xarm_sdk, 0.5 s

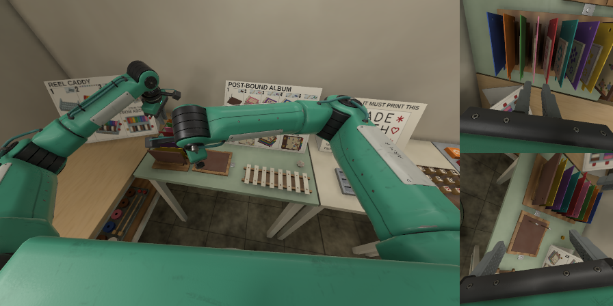R 459 151 1005, 44 25 -86, 75 43 51, 110. L 656 332 968, 19 9 -98, -97 14 -18, 18. Camera 132 7 1392, 64 4 -77, 6 -100 0
right.set_servo_cartesian([458.7, 150.8, 1005.2, 149.6, 0.4, 119.8])
right.set_gripper_position(850)
left.set_servo_cartesian([655.8, 331.5, 967.6, -169.8, 6.8, -97.0])
left.set_gripper_position(142)

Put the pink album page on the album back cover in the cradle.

right.set_servo_cartesian([458.8, 151.1, 1005.0, 149.6, 0.4, 119.9])
left.set_servo_cartesian([662.9, 326.1, 948.7, -168.7, 6.9, -91.6])
